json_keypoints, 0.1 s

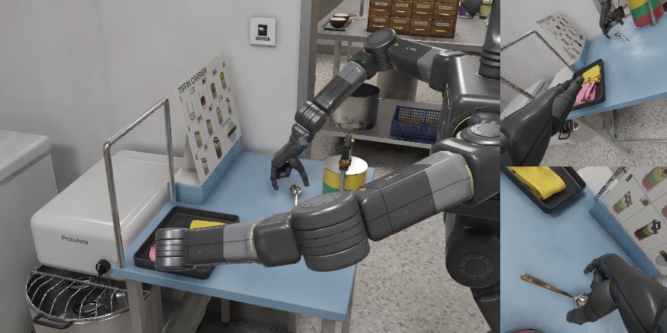R 444 -258 880, -25 -9 -96, 96 6 -26, 52, tips 15 0 125, 15 92 126, 6 43 73, -10 40 65, -21 39 59. L 545 272 923, 8 -20 -98, -37 91 -21, 29, tips 56 -104 74, 27 -144 97, 4 -153 102, -18 -145 98, -40 -123 85. Base. Camera 160 1109 1642, 26 -85 -45, -96 -29 0
{"right": {"points": [475.0, -247.2, 995.1, 409.5, -260.1, 888.9, 479.4, -255.7, 870.1], "thumb": [15.3, 0.2, 125.2], "index": [15.4, 92.1, 126.1], "middle": [5.8, 43.3, 73.4], "ring": [-9.9, 40.2, 65.4], "little": [-21.5, 39.2, 58.8]}, "left": {"points": [535.4, 295.9, 1040.2, 535.8, 294.9, 917.7, 554.1, 250.1, 928.1], "thumb": [55.9, -104.0, 74.2], "index": [27.0, -143.7, 96.9], "middle": [4.3, -153.1, 101.7], "ring": [-18.0, -144.5, 97.7], "little": [-39.7, -122.7, 85.3]}, "base": [0.0, 0.0, 0.000]}

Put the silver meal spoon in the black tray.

{"right": {"points": [473.8, -246.5, 991.9, 409.4, -261.4, 885.8, 477.2, -256.1, 867.3], "thumb": [14.4, 1.3, 124.8], "index": [14.6, 90.0, 124.6], "middle": [5.8, 43.3, 74.7], "ring": [-9.9, 40.2, 66.4], "little": [-20.9, 39.2, 60.3]}, "left": {"points": [535.4, 295.9, 1040.2, 535.8, 294.9, 917.7, 554.0, 250.1, 928.1], "thumb": [55.7, -104.0, 74.3], "index": [27.1, -143.9, 96.7], "middle": [4.2, -153.2, 101.7], "ring": [-17.9, -144.6, 97.7], "little": [-39.6, -121.9, 86.1]}, "base": [0.1, -0.1, 0.000]}
